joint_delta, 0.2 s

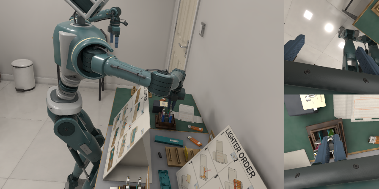R joints 87 53 -101 101 -91 68 -20, 473 -221 91, 6 17 -98, 93 -37 0, 10. L joints 108 89 -83 128 -74 109 -138, 298 366 281, 0 0 -100, 0 -100 0, 110. Torso joints 403. Base. Camera -126 -1148 708, 37 81 -46, 93 -36 11

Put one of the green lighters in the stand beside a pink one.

R500498492498499492500497 L500500500500501501500500 B500500500
